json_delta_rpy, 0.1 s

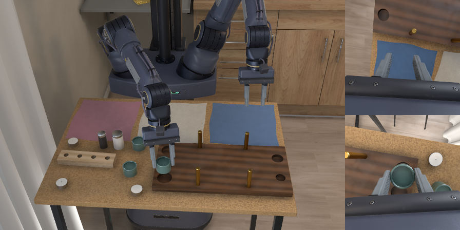R 672 69 94, 29 7 -95, 25 -97 0, 47. L 447 362 177, 25 2 -97, 8 -100 0, 43. Base. Camera 1626 215 1026, -79 -9 -61, -9 100 -3

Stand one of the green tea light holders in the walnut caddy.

{"right": {"grip": 0.38}}
